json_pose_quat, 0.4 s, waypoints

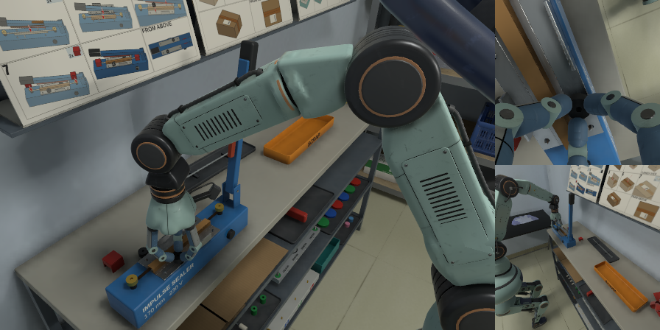R 450 157 931, 0 -1 -100, -62 79 -1, 14, tips 0 -14 146, 14 7 146, -13 8 146. Base. Camera 51 494 1489, 47 -68 -57, -82 -58 1
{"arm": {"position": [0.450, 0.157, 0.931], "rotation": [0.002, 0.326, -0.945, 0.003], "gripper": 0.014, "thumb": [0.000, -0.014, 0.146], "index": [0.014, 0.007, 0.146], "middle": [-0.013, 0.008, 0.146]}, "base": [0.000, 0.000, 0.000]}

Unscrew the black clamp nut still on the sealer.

{"arm": {"position": [0.450, 0.158, 0.929], "rotation": [0.001, 0.708, -0.706, 0.002], "gripper": 0.001, "thumb": [0.000, -0.009, 0.144], "index": [0.009, 0.004, 0.143], "middle": [-0.007, 0.006, 0.144]}, "base": [0.000, 0.000, 0.001]}
